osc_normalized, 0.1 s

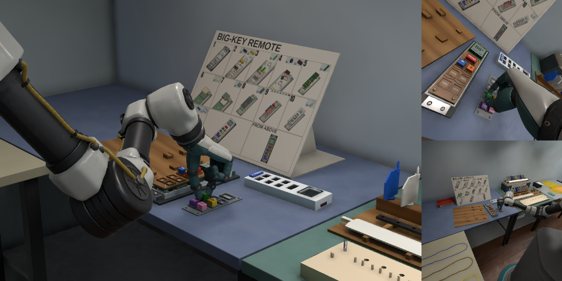R 459 -485 28, -5 6 -100, 69 -72 -7, 3, tips 15 33 124, 16 58 126, 6 44 71, -10 41 63, -21 39 57. Base. Camera -866 -582 582, 95 6 -32, 6 -100 -1

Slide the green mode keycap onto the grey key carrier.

[0.002, -0.007, -0.005, -0.005, 0.019, 0.014, 1.00, 0.000, 0.000, 0.000, 0.000, 0.000, 0.000, 0.000, 0.000, 0.000, 0.000, 0.000, 0.000, 0.000, 0.000, 0.000, 0.000, 0.000, 0.000]
